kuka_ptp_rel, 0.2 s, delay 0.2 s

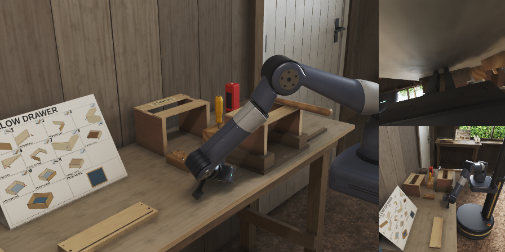R joints -55 76 54 -40 91 -36, 445 303 15, 22 -79 -57, 96 27 0, 14. Torso joints 513. Base. Camera -401 1343 714, 65 -67 -36, -73 -68 -3

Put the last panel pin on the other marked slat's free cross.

PTP_REL {A1 -0.03, A2 -0.01, A3 -0.06, A4 -0.08, A5 0.24, A6 -0.01}
GRIP(0.0)
